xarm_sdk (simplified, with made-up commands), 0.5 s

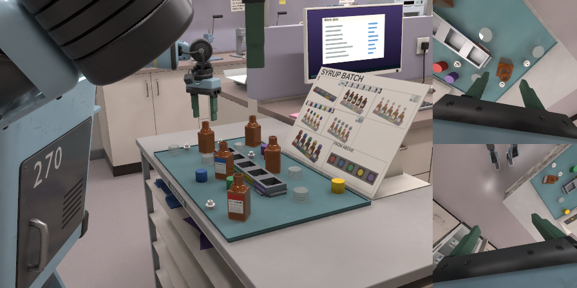R 425 -75 401, 0 0 -100, 0 100 0, 110. L 260 655 135, 0 1 -100, -81 58 1, 66. Base. Camera 425 -631 457, -10 95 -31, 100 9 -5
right.set_servo_cartesian([425.2, -74.7, 400.6, 180.0, 0.0, 180.0])
right.set_gripper_position(850)
left.set_servo_cartesian([259.9, 655.3, 134.6, 179.7, 0.4, -125.7])
left.set_gripper_position(510)
base.move(0.0, 0.0, 0.0)

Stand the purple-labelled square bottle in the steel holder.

right.set_servo_cartesian([425.4, -74.8, 400.5, 180.0, 0.0, 180.0])
left.set_servo_cartesian([259.7, 654.5, 119.4, 180.4, 0.2, -125.2])
base.move(0.1, -0.1, 0.0)
